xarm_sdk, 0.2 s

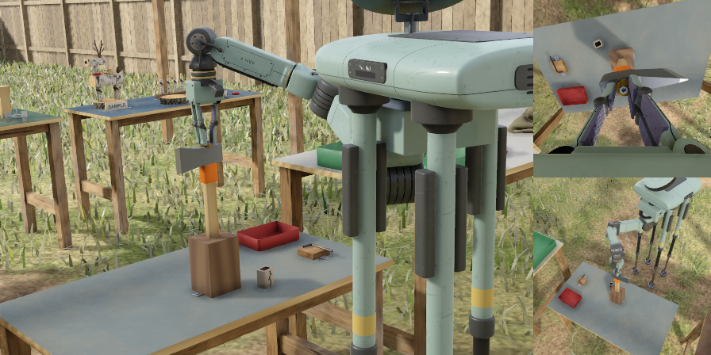R 770 220 422, 0 1 -100, -17 99 1, 20. Base. Camera -1097 818 784, 90 -37 -24, -39 -92 -4
arm.set_servo_cartesian([769.6, 219.9, 421.9, 179.7, 0.3, -170.5])
arm.set_gripper_position(144)
base.move(0.0, 0.0, 0.0)

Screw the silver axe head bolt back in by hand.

arm.set_servo_cartesian([770.4, 220.7, 420.9, 179.7, 0.3, -149.0])
arm.set_gripper_position(2)
base.move(-0.1, 0.2, 0.0)
